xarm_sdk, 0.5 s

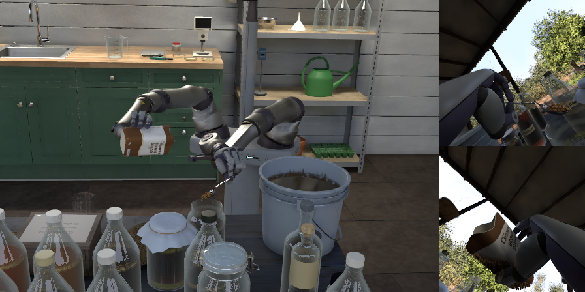R 852 -83 318, 92 38 -11, 4 17 98, 78, tips 18 1 137, 27 97 139, 5 93 138, -16 96 134. L 872 220 235, 67 51 -54, -41 -36 -84, 0, tips 18 -41 112, 24 -58 113, 5 -37 100, -11 -28 77. Camera 2185 616 856, -89 -30 -35, -33 94 3
right.set_servo_cartesian([852.4, -82.6, 317.8, 96.1, 8.1, 113.4])
right.set_gripper_position(626)
right.move_thumb(18.5, 0.9, 136.8)
right.move_index(26.7, 97.3, 138.9)
right.move_middle(5.5, 93.1, 138.0)
right.move_ring(-15.8, 96.0, 134.1)
left.set_servo_cartesian([872.4, 219.6, 235.2, -122.7, -1.8, -51.3])
left.set_gripper_position(0)
left.move_thumb(17.5, -41.5, 111.9)
left.move_index(23.7, -58.0, 113.2)
left.move_middle(5.5, -36.8, 99.8)
left.move_ring(-10.8, -27.6, 77.4)

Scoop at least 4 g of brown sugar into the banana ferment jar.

right.set_servo_cartesian([852.2, -82.7, 318.3, 96.1, 8.1, 113.4])
right.set_gripper_position(501)
right.move_thumb(17.9, 18.1, 137.0)
right.move_index(26.6, 93.7, 139.2)
right.move_middle(5.5, 84.7, 136.9)
right.move_ring(-15.8, 94.7, 134.1)
left.set_servo_cartesian([883.6, 206.4, 252.7, -118.2, 15.6, -55.7])
left.move_thumb(18.1, -41.5, 111.4)
left.move_index(23.8, -57.2, 112.6)
left.move_middle(5.5, -36.8, 101.8)
left.move_ring(-10.8, -27.8, 78.1)
